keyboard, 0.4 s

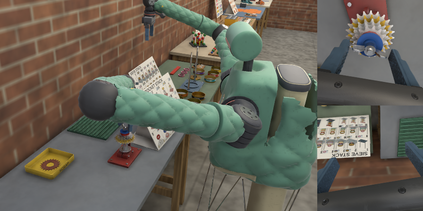R -38 477 1935, 0 100 0, -20 0 -98, 110. L -127 744 1292, 0 100 0, 68 0 -73, 66. Base. Camera 1738, 2 44 90, 100 -4 0

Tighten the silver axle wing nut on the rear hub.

L> e4 x21
